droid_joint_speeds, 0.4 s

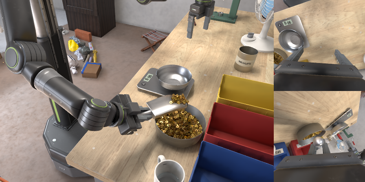R joints 23 30 56 88 -74 -61, 595 -305 111, 36 77 -53, -69 60 40, 18. L joints 46 2 70 6 -114 -8, 626 161 208, 0 0 -100, 34 94 1, 110. Torso joints 849. Camera 796 -787 644, -34 69 -64, 90 44 0

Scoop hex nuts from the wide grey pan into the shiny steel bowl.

[0.23, -0.06, -0.72, 0.41, -0.38, -0.10, 1.00, -0.01, 0.00, 0.02, 0.00, -0.01, 0.00, 0.00, 0.000]
